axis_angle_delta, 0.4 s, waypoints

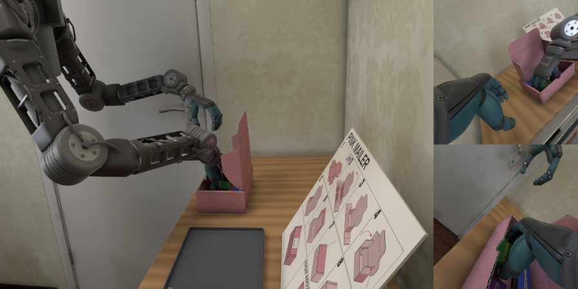R 510 -52 841, 22 0 -98, 39 92 9, 54, tips 14 10 124, 21 78 125, 4 79 125, -13 79 122. L 516 158 981, 5 -21 -98, -78 61 -18, 44, tips 15 -17 124, 21 -76 125, 4 -76 125, -12 -77 122. Base. Camera 305 -1058 1283, 19 94 -28, 97 -22 -7

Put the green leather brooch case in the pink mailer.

right position: -0.1 -0.1 0.1; rotation: 0.86 -0.49 0.15 0.2; gripper: 6.2; thumb: 0.0 -0.5 0.0; index: 0.0 0.4 0.0; middle: 0.0 0.4 0.0; ring: 0.0 0.4 0.0
left position: 0.0 0.0 0.0; gripper: 4.4; thumb: 0.0 0.0 0.0; index: 0.0 0.1 0.0; middle: 0.0 0.0 0.0; ring: 0.0 0.0 0.0
base: 0.0 0.0 0.0
